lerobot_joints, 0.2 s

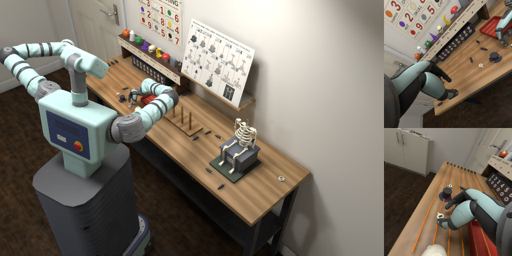R joints 90 22 -93 66 135 -36 0, 512 120 31, -37 24 -90, 55 83 0, 16, tips 13 19 104, 13 60 105, 6 36 63. L joints 80 105 -75 117 99 -51 42, 488 375 190, 0 -1 -100, -98 18 0, 12, tips 12 -22 105, 13 -57 105, 6 -36 63. Torso joints 214. Base. Camera -793 -1002 1409, 64 35 -68, 49 -87 1
{"right_j1.pos": 90.1, "right_j2.pos": 22.2, "right_j3.pos": -92.6, "right_j4.pos": 65.7, "right_j5.pos": 135.0, "right_j6.pos": -36.4, "right_j7.pos": -0.2, "right_grip.pos": 20, "right_thumb_x.pos": 12.6, "right_thumb_y.pos": 19.2, "right_thumb_z.pos": 104.2, "right_index_x.pos": 13.0, "right_index_y.pos": 60.0, "right_index_z.pos": 105.3, "right_middle_x.pos": 5.6, "right_middle_y.pos": 36.5, "right_middle_z.pos": 62.5, "left_j1.pos": 80.4, "left_j2.pos": 105.0, "left_j3.pos": -75.1, "left_j4.pos": 117.2, "left_j5.pos": 99.0, "left_j6.pos": -51.2, "left_j7.pos": 41.9, "left_grip.pos": 15, "left_thumb_x.pos": 12.2, "left_thumb_y.pos": -22.1, "left_thumb_z.pos": 104.7, "left_index_x.pos": 12.9, "left_index_y.pos": -57.0, "left_index_z.pos": 105.0, "left_middle_x.pos": 5.5, "left_middle_y.pos": -36.1, "left_middle_z.pos": 62.6, "t1.pos": 213.6, "forward.pos": 0.0, "left.pos": 0.0, "turn_left.pos": 0.0}

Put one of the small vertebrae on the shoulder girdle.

{"right_j1.pos": 88.7, "right_j2.pos": 21.2, "right_j3.pos": -92.3, "right_j4.pos": 64.7, "right_j5.pos": 134.5, "right_j6.pos": -36.3, "right_j7.pos": -1.3, "right_grip.pos": 21, "right_thumb_x.pos": 12.8, "right_thumb_y.pos": 19.7, "right_thumb_z.pos": 104.3, "right_index_x.pos": 13.0, "right_index_y.pos": 59.3, "right_index_z.pos": 105.3, "right_middle_x.pos": 5.6, "right_middle_y.pos": 36.5, "right_middle_z.pos": 62.7, "left_j1.pos": 80.5, "left_j2.pos": 105.0, "left_j3.pos": -75.1, "left_j4.pos": 117.2, "left_j5.pos": 99.0, "left_j6.pos": -51.3, "left_j7.pos": 41.9, "left_grip.pos": 14, "left_thumb_x.pos": 12.1, "left_thumb_y.pos": -22.2, "left_thumb_z.pos": 104.7, "left_index_x.pos": 12.8, "left_index_y.pos": -56.9, "left_index_z.pos": 105.0, "left_middle_x.pos": 5.5, "left_middle_y.pos": -36.4, "left_middle_z.pos": 62.2, "t1.pos": 213.6, "forward.pos": 0.0, "left.pos": 0.1, "turn_left.pos": 0.0}
